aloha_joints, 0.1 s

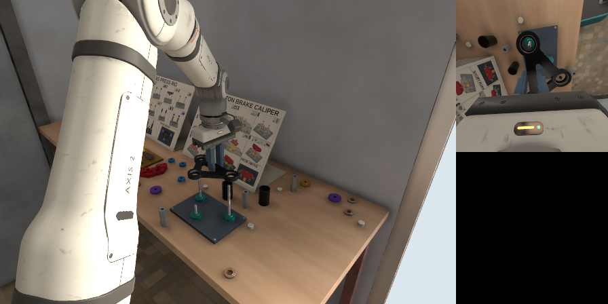R joints -26 29 97 0 55 -55, 551 242 167, 0 0 -100, -99 15 0, 18. Torso joints 519. Base. Camera 46 -217 571, 68 56 -47, 63 -78 -1
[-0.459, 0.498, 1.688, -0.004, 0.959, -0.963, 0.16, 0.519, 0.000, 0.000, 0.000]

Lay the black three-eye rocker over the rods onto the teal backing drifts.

[-0.472, 0.522, 1.696, -0.001, 0.919, -1.001, 0.00, 0.520, 0.000, 0.000, 0.001]
